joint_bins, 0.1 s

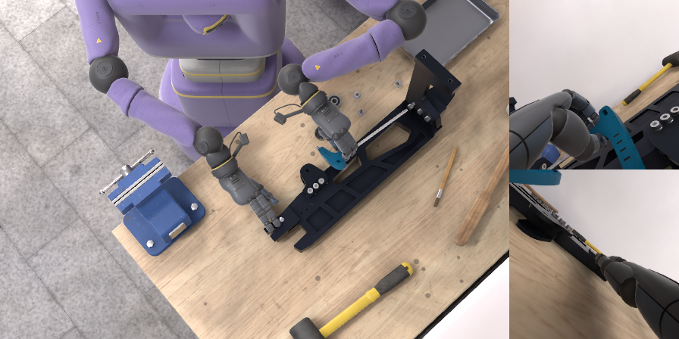R joints 92 -7 -93 55 -142 34 -126, 671 168 -12, 33 25 -91, 74 54 41, 26, tips 51 88 63, 26 130 84, 7 130 84. L joints 102 58 -95 125 16 -110 102, 567 371 91, 45 41 -79, -54 -58 -61, 11, tips 17 -25 105, 26 -51 106, 7 -51 106. Torso joints 241. Camera 1175 322 1672, -33 -9 -94, -4 100 -8

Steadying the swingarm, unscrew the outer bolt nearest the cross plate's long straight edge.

128 128 128 128 128 128 128 34 128 128 128 128 128 128 128 128 128 138 133 135 120 168 143 116 0 128 128 128 128 128 128 128 128 128 128
